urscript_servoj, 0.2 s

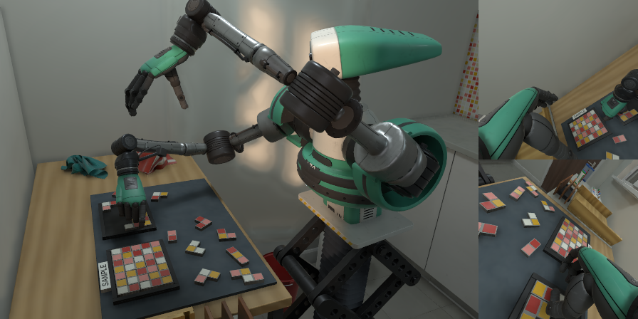R joints 54 35 -32 77 83 -93 -64, 540 -200 46, -1 -1 -100, 4 100 -1, 19, tips 17 23 107, 17 70 108, 6 42 70, -10 41 60, -22 40 55. L joints 131 5 -83 73 -94 96 -113, 489 -87 407, 0 0 -100, -100 0 0, 96, tips 15 12 123, 21 -106 124, 4 -106 125, -13 -107 122, -28 -104 102. Torso joints 258. Base. Camera 652 770 648, -36 -85 -39, -92 38 2
servoj([0.9352, 0.6167, -0.5524, 1.3463, 1.4428, -1.6159, -1.1238]) # right
rq_move(205) # right
set_thumb([0.017, 0.023, 0.107]) # right
set_index([0.017, 0.070, 0.108]) # right
set_middle([0.006, 0.042, 0.070]) # right
set_ring([-0.010, 0.041, 0.060]) # right
set_little([-0.022, 0.040, 0.055]) # right
servoj([2.2868, 0.0892, -1.4534, 1.2708, -1.6408, 1.6703, -1.9650]) # left
rq_move(0) # left
set_thumb([0.015, 0.012, 0.123]) # left
set_index([0.021, -0.106, 0.124]) # left
set_middle([0.004, -0.106, 0.125]) # left
set_ring([-0.013, -0.107, 0.122]) # left
set_little([-0.028, -0.104, 0.102]) # left
set_torso([0.258])
set_base([0.000, 0.000, 0.0000])

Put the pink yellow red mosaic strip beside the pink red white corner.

servoj([0.8854, 0.5923, -0.5659, 1.5006, 1.3734, -1.5327, -0.9011]) # right
set_thumb([0.017, 0.023, 0.106]) # right
set_index([0.017, 0.071, 0.108]) # right
set_middle([0.006, 0.044, 0.074]) # right
set_ring([-0.010, 0.041, 0.065]) # right
set_little([-0.021, 0.039, 0.058]) # right
servoj([2.2870, 0.0897, -1.4531, 1.2716, -1.6408, 1.6704, -1.9645]) # left
